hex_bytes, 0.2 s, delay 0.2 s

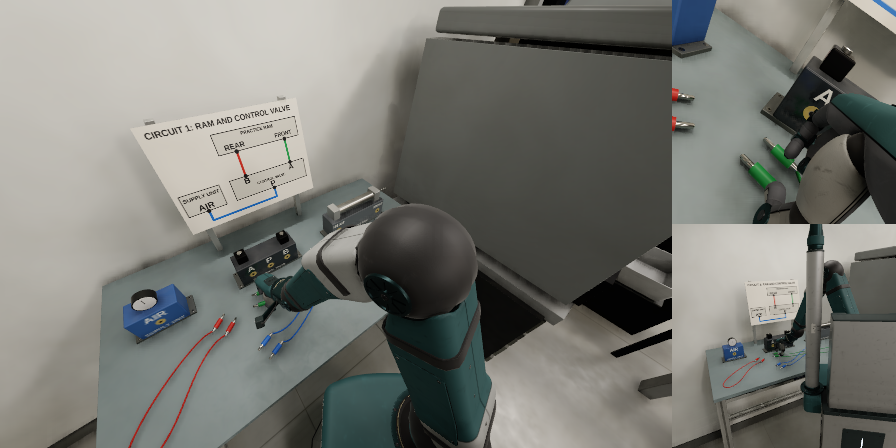R -216 637 332, -26 97 0, -60 -16 79, 16, tips 17 25 106, 17 69 107, 6 43 74. Base. Camera 658, 0 69 72, 100 0 0

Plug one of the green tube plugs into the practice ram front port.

7FB803847800800800D53800800800800800800800800800800800800
